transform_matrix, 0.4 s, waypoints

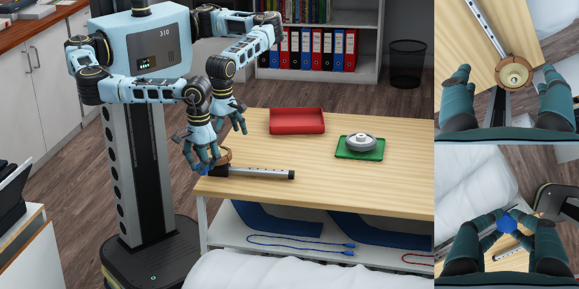R 589 -148 927, 0 0 -100, -99 -11 0, 8, tips 19 -12 130, 19 13 130, -19 13 130, -19 -13 130. L 466 18 916, 1 0 -100, 15 -99 0, 112, tips 19 66 131, 19 -66 132, -19 -66 131, -19 66 131. Base. Camera 1891 -964 1769, -74 49 -45, 58 81 -6
right matrix: 0.108 -0.994 0.000 0.589 -0.994 -0.108 -0.002 -0.148 0.002 0.000 -1.000 0.927; gripper: 0.008; thumb: 0.019 -0.012 0.130; index: 0.019 0.013 0.130; middle: -0.019 0.013 0.130; ring: -0.019 -0.013 0.130
left matrix: 0.989 0.148 0.007 0.466 0.148 -0.989 0.001 0.018 0.007 0.000 -1.000 0.916; gripper: 0.112; thumb: 0.019 0.066 0.131; index: 0.019 -0.066 0.132; middle: -0.019 -0.066 0.131; ring: -0.019 0.066 0.131
base: 0.000 0.000 0.000

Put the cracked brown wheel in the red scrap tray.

right matrix: 0.109 -0.994 0.001 0.589 -0.994 -0.109 -0.002 -0.149 0.002 -0.001 -1.000 0.926; gripper: 0.000; thumb: 0.017 -0.002 0.126; index: 0.021 -0.004 0.122; middle: -0.017 -0.006 0.122; ring: -0.017 0.006 0.121
left matrix: 0.997 0.079 -0.002 0.440 0.079 -0.997 -0.003 -0.004 -0.002 0.002 -1.000 0.915
